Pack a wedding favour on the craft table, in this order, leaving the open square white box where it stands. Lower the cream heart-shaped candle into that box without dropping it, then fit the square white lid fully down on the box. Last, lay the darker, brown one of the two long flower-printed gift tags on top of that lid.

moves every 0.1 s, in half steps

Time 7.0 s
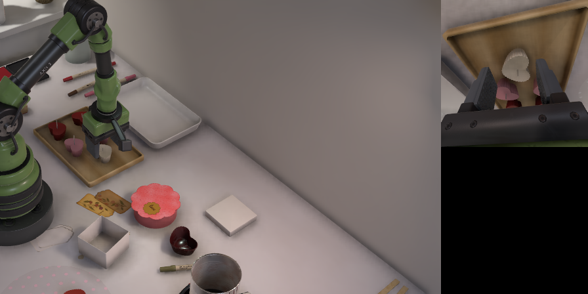C541 R454778562493599508426500433056

R496534501
hold
R500506500
hold
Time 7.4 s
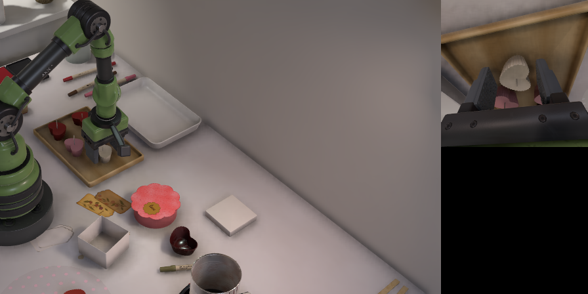C541 R454782562493599507425500434056

hold
hold
hold
R500500500500500500477
hold
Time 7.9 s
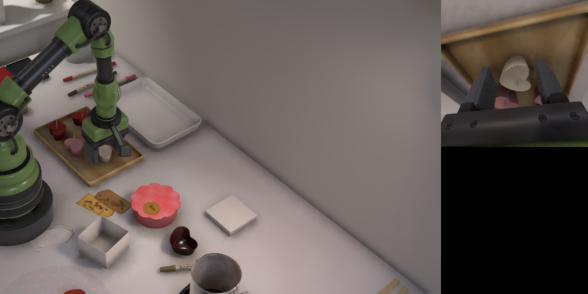C541 R454782562493599508425500434055

hold
hold
hold
hold
R500484502
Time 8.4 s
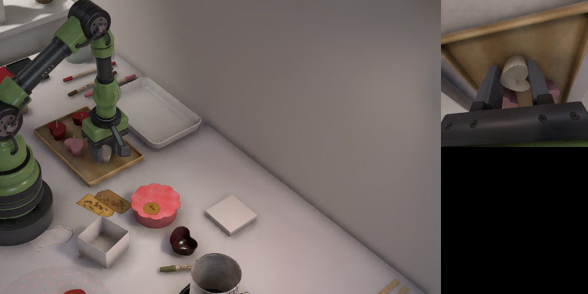C541 R454782562493599507425500434036

R500458502
R503428497502498500500
R510406481500494500500
R527410459500492500500
